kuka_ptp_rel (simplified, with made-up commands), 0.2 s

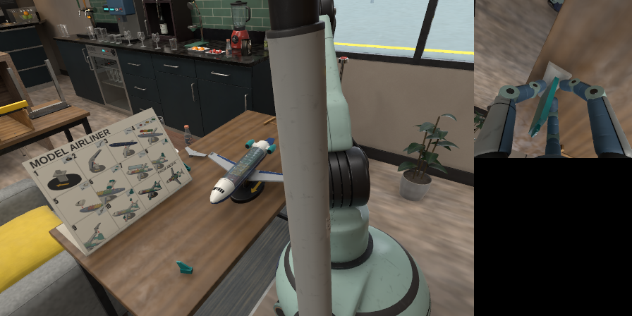R joints 59 34 108 6 36 -63, 209 -416 41, -7 -1 -100, 100 -1 -7, 27, tips 0 -21 147, 18 10 147, -19 11 146. Torso joints 261. Base. Camera -158 463 631, 52 -66 -54, -80 -60 -5

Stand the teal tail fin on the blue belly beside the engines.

GRIP(17.3)
SET_thumb({thumb_x 0.0, thumb_y 1.0, thumb_z 0.1})
SET_index({index_x -1.7, index_y -0.7, index_z 0.1})
SET_middle({middle_x 1.0, middle_y -0.2, middle_z 0.1})
